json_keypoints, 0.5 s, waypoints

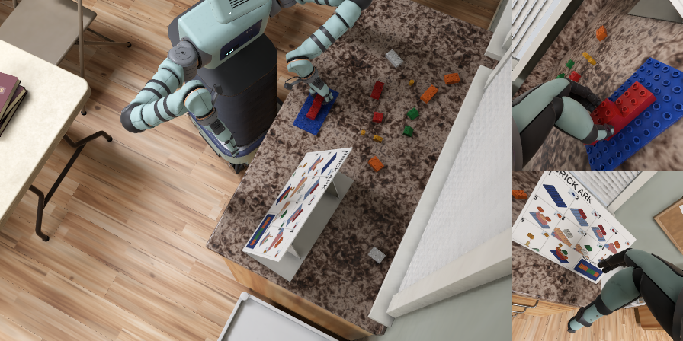R 474 -315 292, 0 0 -100, 100 0 0, 81, tips 13 -10 103, 18 89 104, 3 90 105. L 465 91 40, 1 0 -100, -92 -40 -1, 25, tips 12 -20 104, 18 -57 105, 3 -58 104. Base. Camera 1076 -580 1870, -28 17 -95, 62 78 -5
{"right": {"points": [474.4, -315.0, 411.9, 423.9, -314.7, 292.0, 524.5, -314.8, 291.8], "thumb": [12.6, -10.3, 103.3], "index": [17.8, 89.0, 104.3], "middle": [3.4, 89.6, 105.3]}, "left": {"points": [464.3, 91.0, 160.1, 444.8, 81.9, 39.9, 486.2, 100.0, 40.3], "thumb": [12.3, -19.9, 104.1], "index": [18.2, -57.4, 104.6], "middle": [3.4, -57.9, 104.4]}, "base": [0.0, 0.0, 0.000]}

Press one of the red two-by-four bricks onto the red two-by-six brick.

{"right": {"points": [476.7, -314.8, 412.1, 426.2, -314.6, 292.2, 526.8, -314.6, 292.0]}, "left": {"points": [467.4, 91.8, 160.1, 445.1, 83.1, 40.2, 488.3, 101.9, 40.1], "thumb": [12.5, -18.7, 104.1], "index": [18.2, -58.5, 104.6], "middle": [3.3, -59.0, 104.5]}, "base": [-0.1, 0.1, 0.000]}
